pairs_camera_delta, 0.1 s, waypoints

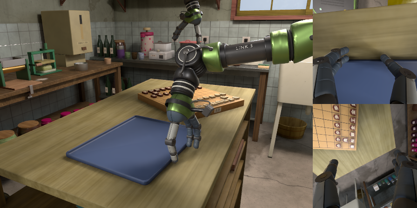R 148 -309 1251, -20 87 45, -70 -45 56, 126, tips 0 -75 146, 12 74 147, -12 74 147. L 74 121 683, 10 96 27, -59 27 -76, 75, tips 0 47 146, 12 -45 147, -12 -46 147. Base. Camera 349, -1 -95 -31

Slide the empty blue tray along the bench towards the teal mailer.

R: position x=+0 y=+0 z=+0 | L: position x=-84 y=-8 z=+24 rotation rx=+0.1 ry=+0.3 rz=+0.4 grip=-1 thumb thumb_x=+0 thumb_y=-1 thumb_z=+0 index index_x=+0 index_y=+0 index_z=+0 middle middle_x=+0 middle_y=+0 middle_z=+0 | base forward=+0 left=+0 turn_left=+0.0
